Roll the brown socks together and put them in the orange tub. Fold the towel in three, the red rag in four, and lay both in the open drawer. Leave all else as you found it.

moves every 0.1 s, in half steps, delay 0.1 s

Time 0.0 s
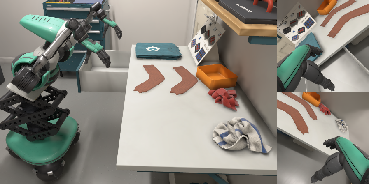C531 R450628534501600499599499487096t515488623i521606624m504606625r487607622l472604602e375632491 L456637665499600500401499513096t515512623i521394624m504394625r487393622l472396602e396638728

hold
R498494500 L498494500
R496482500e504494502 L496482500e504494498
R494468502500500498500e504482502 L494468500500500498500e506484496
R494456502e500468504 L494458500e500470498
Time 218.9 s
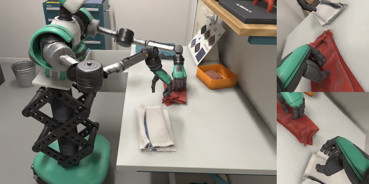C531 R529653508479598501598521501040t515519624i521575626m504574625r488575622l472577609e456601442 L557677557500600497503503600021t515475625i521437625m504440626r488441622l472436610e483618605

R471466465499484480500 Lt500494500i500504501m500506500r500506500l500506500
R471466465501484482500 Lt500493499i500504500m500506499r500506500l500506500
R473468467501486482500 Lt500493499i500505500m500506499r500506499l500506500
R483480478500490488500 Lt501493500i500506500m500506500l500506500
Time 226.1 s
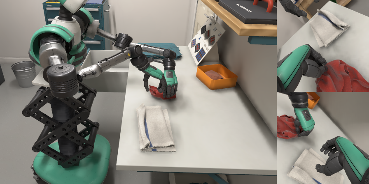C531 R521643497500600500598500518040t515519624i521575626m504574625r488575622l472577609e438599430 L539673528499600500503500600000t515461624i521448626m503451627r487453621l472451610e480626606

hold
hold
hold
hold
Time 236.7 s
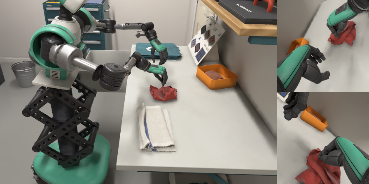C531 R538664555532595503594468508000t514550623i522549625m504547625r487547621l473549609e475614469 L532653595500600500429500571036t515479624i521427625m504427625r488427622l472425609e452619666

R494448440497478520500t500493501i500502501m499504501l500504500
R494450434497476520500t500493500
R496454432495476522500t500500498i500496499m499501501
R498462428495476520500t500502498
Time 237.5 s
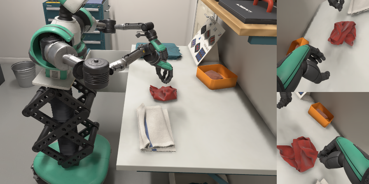C531 R536649530507600502592493538000t514546622i523551626m503548625r487551621l473553609e462600447 L532653595500600500429500571036t515479624i521427625m504427625r488427622l472425609e452619666

R501496468498490506500t500499500
R500500492t500500499
hold
hold
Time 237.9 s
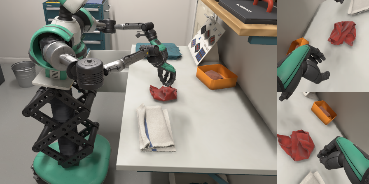C531 R536647519500600500588500547000t513545622i523551626m502550625r487551621l473553609e458598443 L532652595500600500429500571036t515479624i521427625m504427625r488427622l472425609e452619666

R493502480500506500500t500501500 L491506460500520498500
R487504458500512500500 L482514418500538496500
R483506446500514500500m501500500 L475518397502548496500
R482504446500514500500 L477518397502548496500
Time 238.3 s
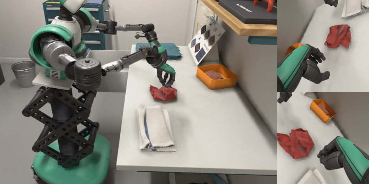C531 R535647515500600500590500544000t513545621i523551626m502551626r487551621l473553609e455599441 L530654587501600500439501579036t515479624i521427625m504427625r488427622l472425609e455621663

R483504452498514500500m501499500 L481524402500550496500
R481506459498512500500 L485532406498550496500
R481506465500510500500 L490540412498552496500e538520439
R481506471500508500500m500499499 L490542418498552496500e534516439
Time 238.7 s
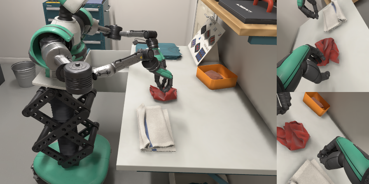C531 R531648505500600500594500535000t513545622i523551626m503551626r487551621l473553609e448599436 L526659567504600499470502595036t515479624i521427625m504427625r488427622l472425609e464626651

R488504482500506502500t500501500 L495528448498534496500
L497510480498514498500
R500500500i499499499
hold
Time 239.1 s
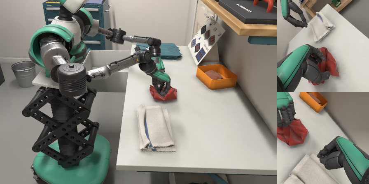C531 R529649501500600500595500531000t513545622i523551626m503551626r487551621l473553609e444599434 L525665555506600497495503600036t515479624i521427625m504427625r488427622l472425609e469629643

Ri499499500
hold
hold
R500498498
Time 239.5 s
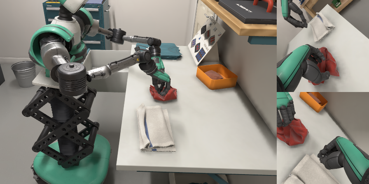C531 R529650501500600500595500531000t513545622i523552626m503551626r487551621l473553609e445599434 L525665556506600497495504600036t515479624i521427625m504427625r488427622l472425609e469629643

Ri500498499
hold
hold
L496524496500506498500
L492548490500514498500
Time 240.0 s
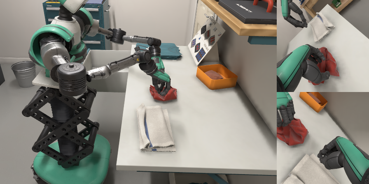C531 R529649501500600500595500531000t513545622i523551626m503551626r487551621l473553609e444599434 L525665556506600497495504600036t515479624i521427625m504427625r488427622l472425609e469629643

Ri499498500 L490556488500514498500
L494544492500508498500
L496536498
L498528500
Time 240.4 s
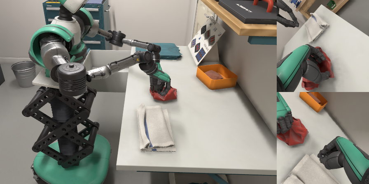C531 R529649501500600500595500531000t513545622i523551626m503551626r487551621l473553609e444599434 L524674554507600496503504600036t515479624i521427625m504427625r488427622l472425609e468632641

L500516500
hold
L500510500i501500500
hold
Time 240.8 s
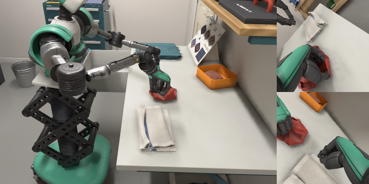C531 R529649501500600500595500531000t513545622i523551626m503551626r487551621l473553609e444599434 L523677554507600496503504600036t515479624i521428625m504427625r488427622l472425609e467634640

Lt500498500i500502500m500503500r500503500l500503500
L498510502500502500500t500496500i500504500m500505500r500505500l500505500
Lm500505500
Li500504500m500505500r500505500l501505500
L500510500500500502500t500495500i500504500m500505500r500505500l501505500
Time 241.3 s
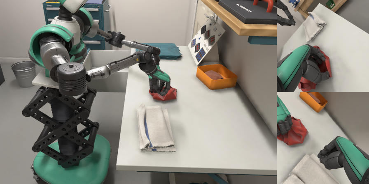C531 R529649501500600500595500531000t513545622i523551626m503551626r487551621l473553609e444599434 L523677554508600496504503600033t515479624i521430625m504431625r488430622l472428609e467633640

Li500504500m500505500r500505500l500505500
Lt500495500i500504500m500506500r500505500l500505500
Lt500495500i500504500m500506500r500505500l500505500
Lt500494500i500504500m500506500r500505500l500506500
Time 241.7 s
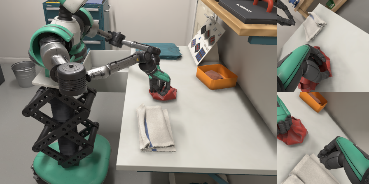C531 R529649501500600500595500531000t513545622i523551626m503551626r487551621l473553609e444599434 L523677553507600496504503600025t515476624i521434625m504437626r488437622l472435609e468633640

Lt500494500i500504500m500506500r500505500l500505500
Lt501493500i500504500m500506500r500505500l500506500
Lt501493499i500504500m500506499r500505500l500506500
Lt501492499i500505500m500506499r500505500l500506500
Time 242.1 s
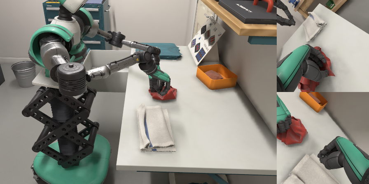C531 R529649501500600500595500531000t513545622i523551626m503551626r487551621l473553609e444599434 L523677554507600496504503600017t514473625i521438625m504444626r488442622l472441609e468633640

Lt501493500i500505500m500506500r500505500l500506500
Lt500495500i500504500r500505500l500506500
Lt500495500i500504500m500503500r500506500
Rm501498499 Lt500494500i500505500
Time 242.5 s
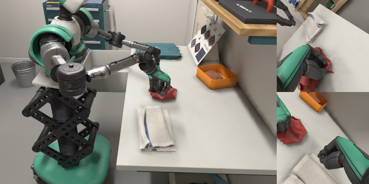C531 R529649501500600500595500531000t513545622i523551626m503551626r487551621l473553609e444599434 L523677553507600496504504600003t515465625i521444625m504451626r488449622l472449610e468634640

Lt500493500i500505500
L500510504t500493499i500505499
Lt500493499i500506499
Lt501488496i500506498m501505498
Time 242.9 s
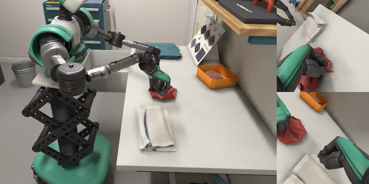C531 R529649501500600500595500531000t513545622i523551626m504551626r487551621l473553609e444599434 L523677553507600496504504600000t515463626i521447626m503451626r488453622l472451610e468634640

Lt503471488i499514494m502509495
Lt506457476i498522488m502514492
Lt507453472i497523487m502515491
Rm500499500
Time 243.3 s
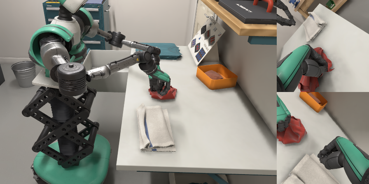C531 R529649501500600500595500531000t513545622i523551626m504551626r487551621l473553609e444599434 L524677554507600496504504600000t515461625i522451625m505450627r488453622l472451610e468634640

R500500500 Lt508463476i498521488
L500504504m502512493
L498484506
L498458506
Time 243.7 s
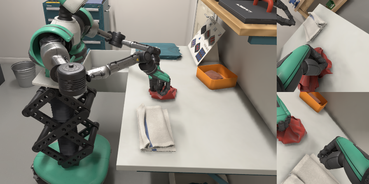C531 R529649501500600500595500531000t513545622i523551626m503551626r487551621l473553609e444599433 L523677553507600496504504600000t513452622i521453624m503453625r488453622l472451610e468634640

L498438506
L498434506500498500500
L500428510500492502500
L502418516500484504500e508464518
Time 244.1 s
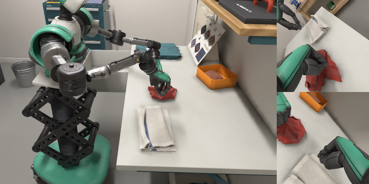C531 R529649501500600500595500531000t513545622i523551626m503551626r487551621l473553609e444599434 L523667555507600496503503600000t513452622i521452624m504453625r488453622l472451610e468630642

L505408522502478506500t503500500i499500500m500498499r500496500l500496500
L509402526502472506500
Ri500499500 L509398528502470506500t503497499i499503499m500500499
L507398530502468506500t503485493i500512495m500503498
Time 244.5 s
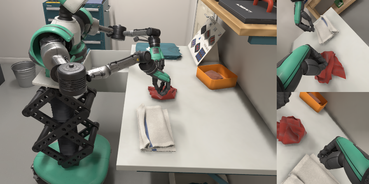C531 R529649501500600500595500531000t513545622i523551626m503551626r487551621l473553609e444599433 L524649559504600498488502599000t513453623i521448626m504451625r488450622l472449609e470623646

L509400532502468506500t503486493i500511495
L509402532500466504500t502494497i500506498m500501500
L509404534500464504500t501501499i499501500m500499500
L509406536500462502500t500504501i499500501m500499501e500450516
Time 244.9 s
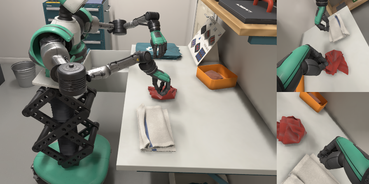C531 R529649501500600500595500531000t513545622i523551626m503551626r487551621l473553609e444599434 L526628565501600500466500594000t514451622i523450625m503451625r488449622l472447610e471614648

L509406538500460500500t500503500
L509412536500462500500
L505444524500476500500t500502500i500499500m500498501
Lt500501500i500499501
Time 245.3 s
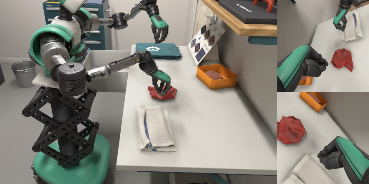C531 R529649501500600500595500531000t513545622i523551626m503551626r487551621l473553609e444599434 L528609573500600500441500581000t513454622i523450626m503451625r488449622l472447610e472604651

L500498500
hold
L500506498500504500500
L496538488498514500500t500507501i501494502m499494501r499494501l499494501
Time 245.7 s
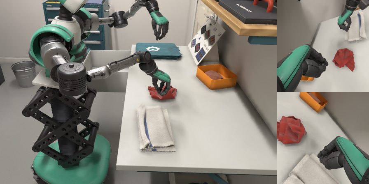C531 R529649501500600500595500531000t513545622i523551626m503551626r487551621l473553609e444599434 L528607574500600500438500579000t513455622i523449626m503449626r488449622l472447610e472603651

L493574476498524498500t500520502i501483502m498482502r499485501l499484501
Rt500500499 L491594470496530498500t500528501i501477502m499479501r500481500l500478500
L489596468496534498500i500480499m500479500r501479499
L489594470496534498500t501513500i499490498m502489498r501487499
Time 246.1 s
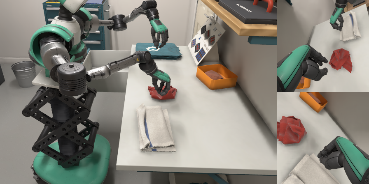C531 R529649501500600500595500531000t513545622i523551626m503551626r487551621l473553609e444599434 L527619570501600498450502587021t513471624i523437629m501434628r487437623l471433611e471610651

Rt500501500i500499500m500499499 L489594468496532498500i499490497l501494499
L491594470496532500500t501501501i499496498e494538490
Rm500499499 L491594470496532500500
L491592470496532498500i499501499
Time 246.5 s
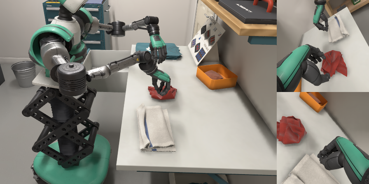C531 R529649501500600500595500531000t513544622i523551626m503550626r487551621l473553609e444599434 L525639563500600495472505596047t514484624i523422626m503423626r488424622l472422609e469619649

L489594470496532498500t501499500
L489594470496532498500t501499500m501501499
L489588470496530498500i499501500
L493554480498520498500
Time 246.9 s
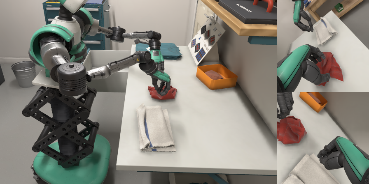C531 R529649501500600500595500531000t513545622i523551626m503551626r487551621l473553609e444599434 L523655558500600493492507599045t514484624i522423626m503423626r488424622l472421609e468627644

L498520494
hold
hold
hold
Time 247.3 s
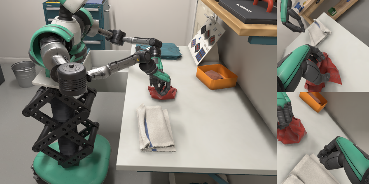C531 R529649501500600500595500531000t513545622i523551626m503551626r487551621l473553609e444599434 L522665555500600491504509600044t515483624i521424626m504424625r488424622l472421609e468630642

hold
L500524504496510496500
Rt500501500i499498500 L498546506492520492500
L498552506492520494500
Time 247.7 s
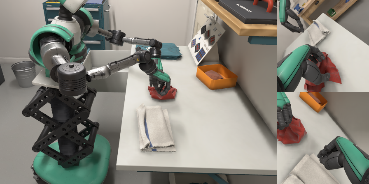C531 R529649501500600500595500531000t513545622i523551626m503551626r487551621l473553609e444599434 L522668555501599489508510599044t515483624i521424626m504424625r488424622l472421609e468631642

L500542506494514496500
L500534502
L498528500
hold
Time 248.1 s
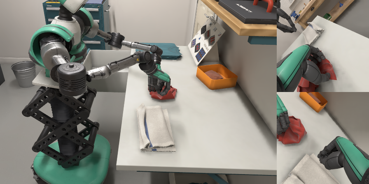C531 R529649501500600500595500531000t513544622i523550626m503551626r487551621l473553609e444599434 L522676556503599485517514598044t515483624i521424626m504424625r488424622l472421609e466635641

hold
L500512500
Lt502500501
Lt501498501i500503500m500502501r500503500l500503500
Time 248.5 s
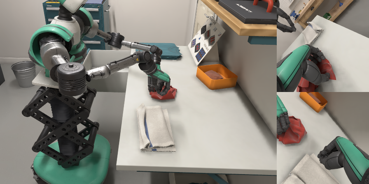C531 R529649501500600500595500531000t513544622i523550626m503551626r487551621l473553609e444599434 L522676556503599486517513598044t514483624i521424626m504424625r488424622l472421609e466635640

L500510500t501496501i500506500m500504501r500505500l500505500
L500510500m500505500r500505500l500505500
Rt500501499 L500510500t501495500i500506500m500506500r500505500l500505500
Lt501495500i500506500m500506500r500505500l500505500
Lt501495500i500506500m500505500r500505500l500505500
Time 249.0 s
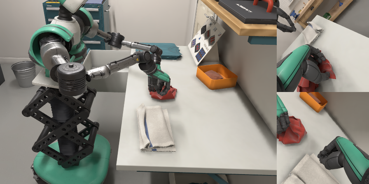C531 R529649501500600500595500531000t513544622i523550626m503551626r487551621l473553609e444599434 L522676556503599486517513598036t514480625i521430626m504428626r488428622l472426609e466635640

Lt501496500i500506500m500506500r500505500l500505500
Lt501496500i500506500m500506500r500505500l500505500
Lt501496500i500506500m500506500r500505500l500505500
Lt501496500i500506499m500506499r500505500l500505500
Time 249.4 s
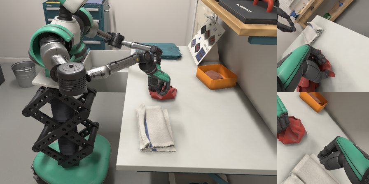C531 R529649501500600500595500531000t513544622i522550626m503550625r487551621l473553609e444599434 L522676556503599486517513598024t514475624i521437626m504435626r488434622l472432609e466635640

Lt501496500i500506499m500506499r500505500l500505500
Lt501497501i500506500m500505500r500505500l500505500
Lt500497500m500504500r500505500l500505500
Lt500497500i500504500m500504500r500505500l500505500
